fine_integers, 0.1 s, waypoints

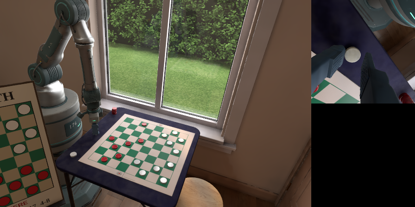R 305 -2 744, -12 21 -97, -48 84 24, 33. Base. Camera 856 -853 1484, -21 84 -50, 96 28 7
30523,-178,74383,7865,-29577,-3560,3269,0,0,0

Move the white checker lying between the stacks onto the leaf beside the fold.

30692,-39,72744,7737,-29565,-3617,3269,-15,-81,-8
